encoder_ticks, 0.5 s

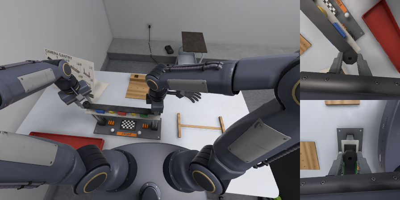R joints -38 20 4 117 -19 58 145, 308 -28 273, 0 0 -100, -100 1 0, 32. L joints -43 4 -57 116 -19 58 -143, 342 321 273, 0 0 -100, -65 76 0, 32. Torso joints 539. Base. Head 0 58. Camera 41 1 788, 53 0 -85, 0 -100 0
1613,2278,2089,3379,1828,2709,3694,32,1561,2092,1404,3373,1828,2709,420,32,539,0,0,2048,2049,2707

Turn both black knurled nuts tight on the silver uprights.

1574,2279,2041,3379,1847,2703,3929,19,1588,2089,1432,3374,1825,2708,169,19,539,0,0,2048,2050,2706
